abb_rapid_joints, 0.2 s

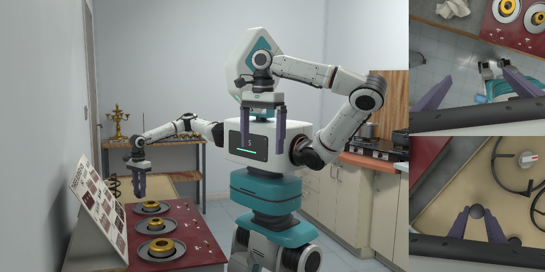R joints 70 103 -83 102 -88 77 -12, 298 -570 60, 0 0 -100, 21 -98 0, 38. L joints 159 44 -110 108 -36 105 -118, 286 200 415, 0 1 -100, 0 -100 -1, 128. Torso joints 391. Base. Camera 1086 923 638, -61 -77 -18, -78 62 -1
T_ROB_R: MoveAbsJ [70.4,102.6,-83.0,102.3,-88.5,77.4,-12.5], vmax, fine, tool0;
T_ROB_R: g_MoveTo 37.7;
T_ROB_L: MoveAbsJ [158.9,44.5,-110.5,108.2,-36.2,105.1,-118.1], vmax, fine, tool0;
T_ROB_L: g_MoveTo 128.0;
Set_torso [391.3];
Set_base [0.0,0.0,0.0];

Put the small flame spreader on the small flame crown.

T_ROB_R: MoveAbsJ [70.7,101.7,-81.1,105.0,-88.9,79.6,-8.8], vmax, fine, tool0;
T_ROB_R: g_MoveTo 33.0;
T_ROB_L: MoveAbsJ [158.9,44.6,-110.5,108.2,-36.2,105.1,-118.1], vmax, fine, tool0;
